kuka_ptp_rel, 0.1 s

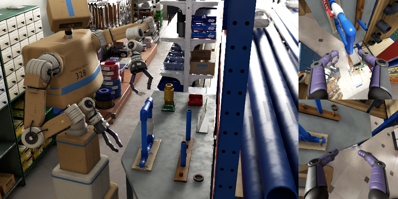R joints -2 27 -20 137 -35 -89 142, 370 -253 1044, 67 -8 -74, 15 -96 23, 50, tips 0 -34 146, 0 33 146. L joints 105 33 -91 129 -58 -13 9, 380 54 1211, 37 -52 -77, 93 14 35, 50, tips 0 33 146, 0 -33 146. Torso joints 672. Base. Camera 971 -1504 1899, -31 86 -41, 94 33 -1

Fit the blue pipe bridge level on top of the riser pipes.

R: PTP_REL {A1 -0.01, A2 -0.01, A3 0.04, A4 -0.04, A5 0.03, A6 0.05, A7 -0.06}
R: GRIP(50.0)
L: PTP_REL {A1 0.47, A2 1.94, A3 0.76, A4 1.17, A5 -0.04, A6 1.65, A7 0.23}
L: GRIP(49.9)
